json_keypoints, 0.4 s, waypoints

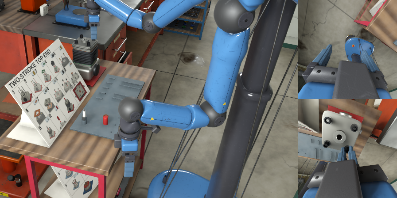R 595 -420 1017, 0 0 -100, 26 -97 0, 12. L 347 347 940, 0 0 -100, 17 -99 0, 94. Base. Camera 309 1145 1775, -1 -81 -58, -100 -4 8
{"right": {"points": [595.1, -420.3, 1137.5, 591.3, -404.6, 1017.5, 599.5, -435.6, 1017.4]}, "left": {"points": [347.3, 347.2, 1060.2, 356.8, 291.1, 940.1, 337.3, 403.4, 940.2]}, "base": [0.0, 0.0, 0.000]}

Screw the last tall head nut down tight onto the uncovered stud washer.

{"right": {"points": [595.3, -420.6, 1137.6, 602.2, -411.9, 1017.7, 589.6, -427.5, 1017.6]}, "left": {"points": [347.1, 346.7, 1060.1, 357.3, 290.8, 940.0, 337.8, 403.1, 940.2]}, "base": [0.1, 0.1, 0.000]}
